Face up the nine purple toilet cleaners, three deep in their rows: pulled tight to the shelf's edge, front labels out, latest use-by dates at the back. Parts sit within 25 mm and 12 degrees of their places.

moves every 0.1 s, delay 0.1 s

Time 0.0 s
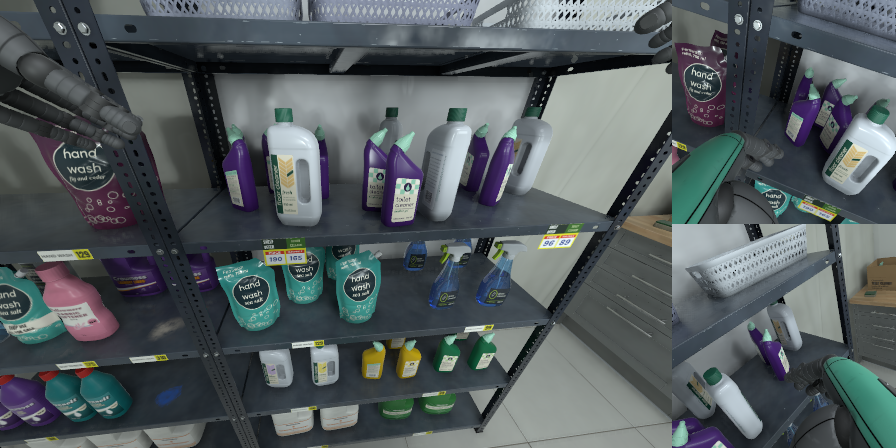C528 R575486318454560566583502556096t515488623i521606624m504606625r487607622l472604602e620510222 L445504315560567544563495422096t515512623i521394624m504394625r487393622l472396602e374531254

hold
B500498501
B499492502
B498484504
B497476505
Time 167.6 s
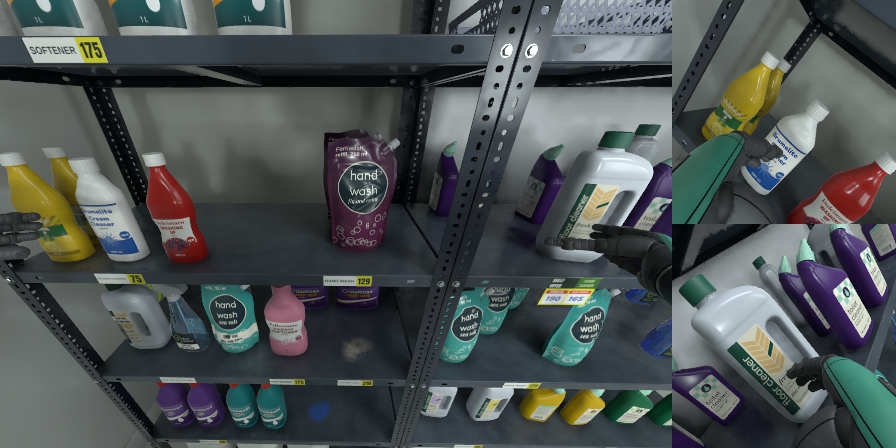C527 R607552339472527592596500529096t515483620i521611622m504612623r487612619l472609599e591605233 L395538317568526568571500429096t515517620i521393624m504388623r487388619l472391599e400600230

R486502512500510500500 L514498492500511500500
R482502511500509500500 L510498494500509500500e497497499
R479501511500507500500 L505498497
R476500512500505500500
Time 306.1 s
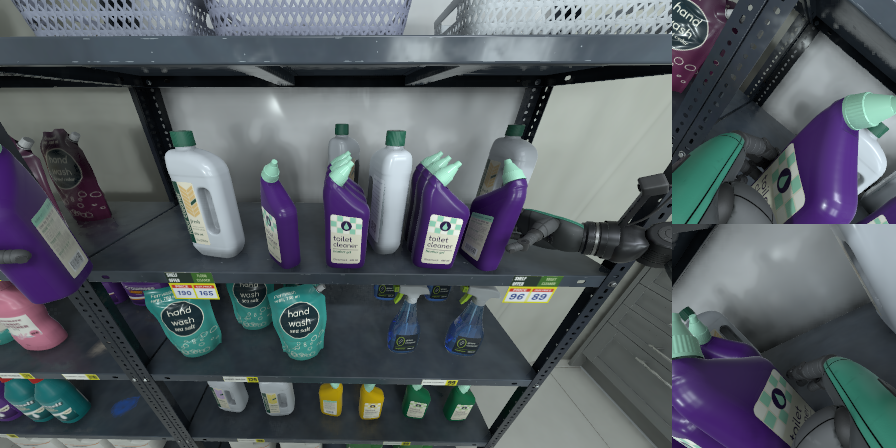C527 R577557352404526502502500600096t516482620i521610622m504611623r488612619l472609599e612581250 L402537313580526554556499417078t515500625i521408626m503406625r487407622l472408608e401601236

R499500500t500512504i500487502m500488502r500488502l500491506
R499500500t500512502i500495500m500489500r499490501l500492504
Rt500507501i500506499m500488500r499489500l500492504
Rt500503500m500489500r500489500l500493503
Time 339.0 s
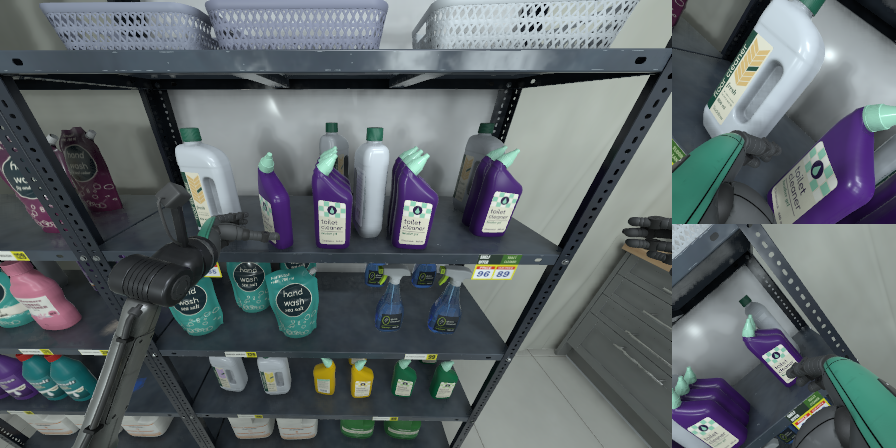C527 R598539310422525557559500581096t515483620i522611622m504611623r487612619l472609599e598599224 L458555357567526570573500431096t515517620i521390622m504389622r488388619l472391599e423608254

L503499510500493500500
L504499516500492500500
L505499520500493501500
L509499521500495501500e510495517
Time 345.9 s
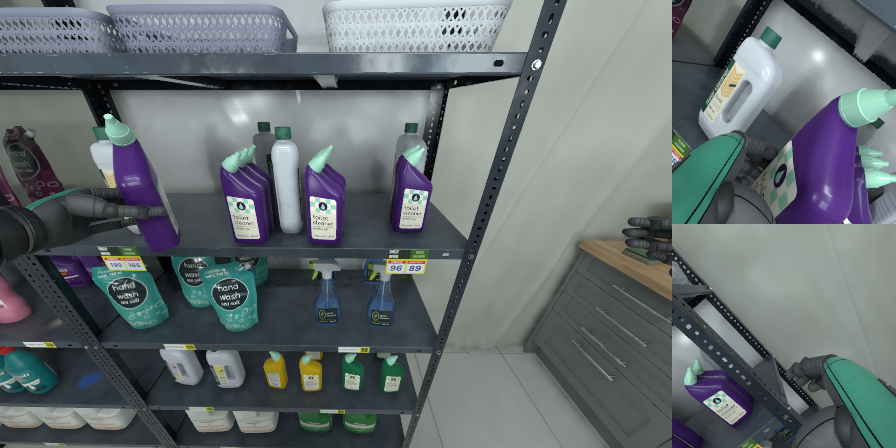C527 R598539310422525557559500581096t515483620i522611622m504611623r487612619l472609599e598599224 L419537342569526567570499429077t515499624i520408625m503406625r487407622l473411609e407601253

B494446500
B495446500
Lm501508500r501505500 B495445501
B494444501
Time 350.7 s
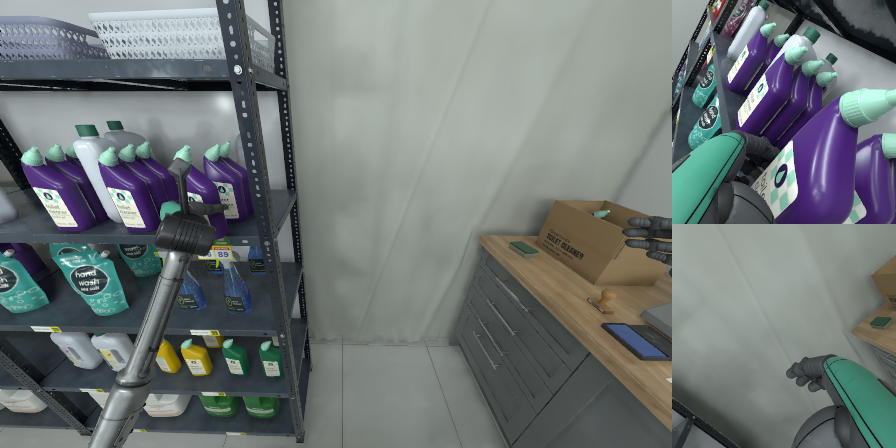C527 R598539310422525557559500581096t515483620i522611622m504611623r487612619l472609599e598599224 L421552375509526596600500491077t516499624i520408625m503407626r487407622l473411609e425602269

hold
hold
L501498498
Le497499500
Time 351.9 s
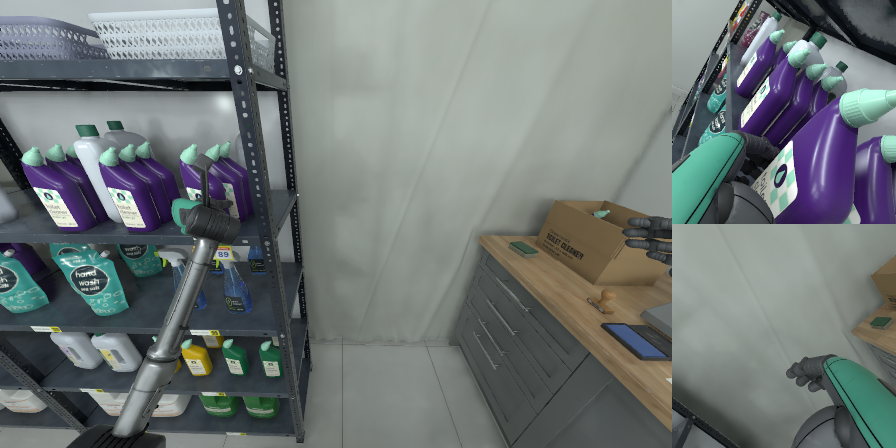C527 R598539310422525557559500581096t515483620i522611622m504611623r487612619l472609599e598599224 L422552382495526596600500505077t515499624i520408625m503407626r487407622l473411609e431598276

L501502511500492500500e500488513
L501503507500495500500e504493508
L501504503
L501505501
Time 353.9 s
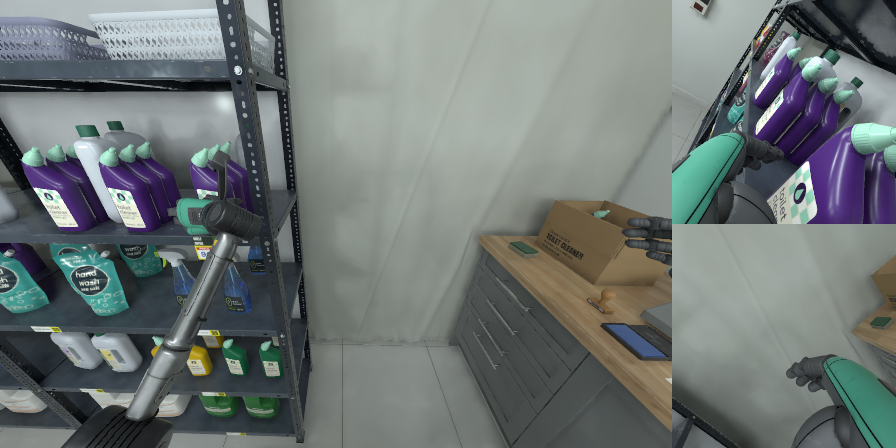C527 R598539310422525557559500581096t515483620i522611622m504611623r487612619l472609599e598600224 L423550376484526595599500517096t515517621i520395624m504389623r487390619l472394601e430596278

L499488455500505500500e489511480
L499494457500505500500i501496498e489512478
L499497464500505500500
L499499473500504500500
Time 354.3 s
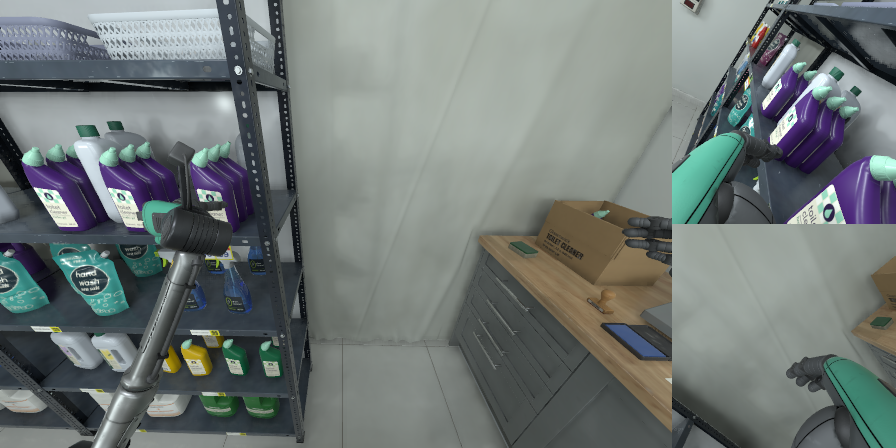C527 R598539310422525557559500581096t515483620i522611622m504611623r487612619l472609599e598600224 L424545357491526596600500509096t515517620i520393624m504389623r487388619l472391599e425601270

L499500486
L500500496
hold
hold
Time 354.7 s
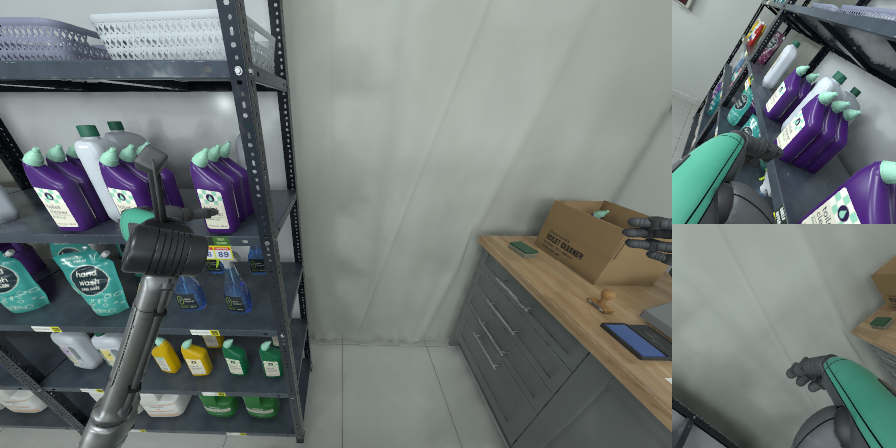C527 R598539310422525557559500581096t515483620i522611622m504611623r487612619l472609599e598600224 L423544350494526596600500506096t515517620i521393624m504389623r487388619l472391599e424603266

hold
hold
hold
hold
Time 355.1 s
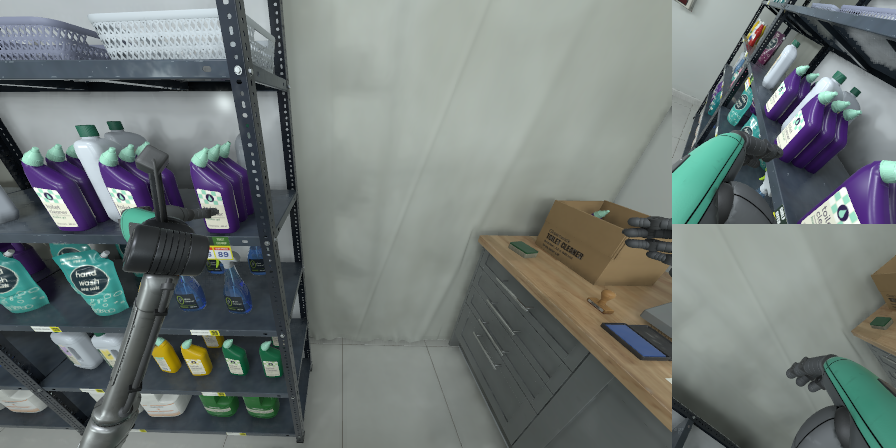C527 R598539310422525557559500581096t515483620i522611622m504611623r487612619l472609599e598599224 L423544350494526596600500506096t515517620i521393624m504389623r487388619l472391599e424603266

hold
hold
hold
hold
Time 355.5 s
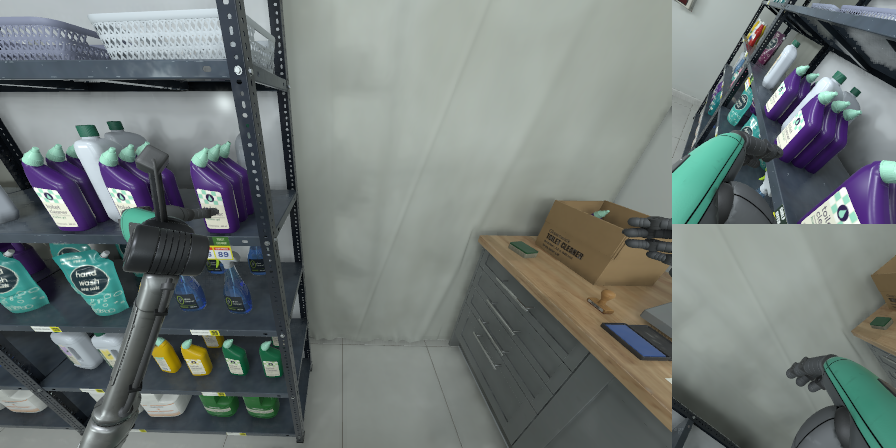C527 R598539310422525557559500581096t515483620i522611622m504611623r487612619l472609599e598599224 L423544350494526596600500506096t515517620i521393624m504389623r487388619l472391599e424603266

hold
hold
hold
hold
hold
hold
hold
hold
hold
hold
hold
hold
hold
hold
hold
hold
hold
hold
hold
hold
Li500496498
hold
hold
hold
hold
hold
hold
hold
hold
hold
hold
hold
hold
hold
hold
hold
hold
hold
hold
hold
hold
hold
hold
hold
hold
hold
hold
hold
hold
hold
hold
hold
hold
hold
hold
hold
Li500496498
hold
hold
hold
hold
hold
hold
hold
hold
hold
hold
hold
hold
hold
hold
hold
hold
hold
hold
hold
hold
hold
hold
hold
hold
hold
hold
hold
hold
hold
hold
hold
hold
hold
hold
hold
hold
hold
hold
hold
Li500496498
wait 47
done
